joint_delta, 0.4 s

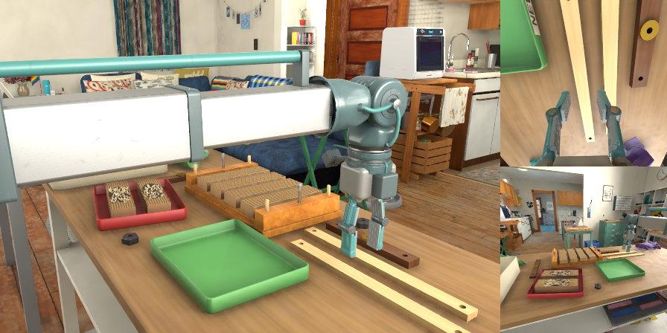R joints 5 91 166 166 0 -91 -90, 839 -65 870, 0 1 -100, 100 -9 0, 43. Torso joints 591. Camera 332 -503 1179, 53 80 -27, 83 -55 0

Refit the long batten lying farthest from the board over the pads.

R516479499500495520434500
